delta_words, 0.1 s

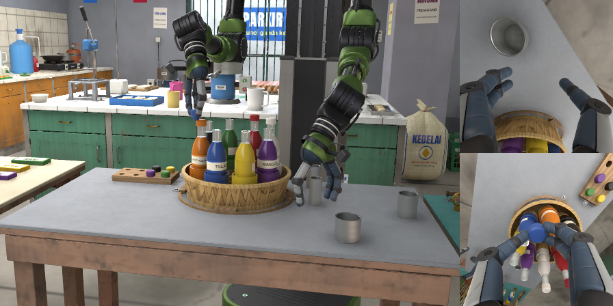R -89 184 1310, -1 100 0, -36 0 93, 19, tips 0 -19 144, 12 18 146, -12 17 146. L 208 352 1075, 0 100 0, -84 0 -54, 76, tips 0 47 146, 12 -46 147, -12 -46 147. Base. Camera 1210, 0 23 97, 100 -1 0

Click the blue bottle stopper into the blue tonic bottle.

R right 51 up 1 near 13 ccw 4 close 15t500527488i500475489m500477490 L right 0 open 1t500500500i500500499m500499500 B500500500
